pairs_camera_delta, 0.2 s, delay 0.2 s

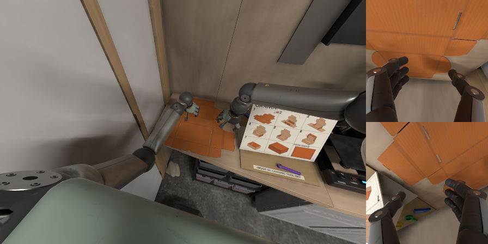R 271 9 749, 9 36 93, -70 -64 31, 84, tips 0 -56 145, 23 46 147, 0 46 147, -23 46 147. L 50 -77 869, 14 19 97, -96 -20 18, 85, tips 0 56 146, 23 -47 147, 0 -47 147, -23 -47 147. Base. Camera 715, 0 -64 -77

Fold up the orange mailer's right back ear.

R: position x=+7 y=-19 z=+60 rotation rx=+10.9 ry=+5.7 rz=+11.9 grip=-27 thumb thumb_x=+0 thumb_y=+15 thumb_z=-1 index index_x=+0 index_y=-12 index_z=+0 middle middle_x=+0 middle_y=-12 middle_z=+0 ring ring_x=+0 ring_y=-12 ring_z=+0 | L: position x=+0 y=+0 z=+0 grip=-20 thumb thumb_x=+0 thumb_y=-17 thumb_z=-1 index index_x=+0 index_y=+10 index_z=-1 middle middle_x=+0 middle_y=+10 middle_z=-1 ring ring_x=+0 ring_y=+10 ring_z=-1 | base forward=+0 left=+0 turn_left=+0.0
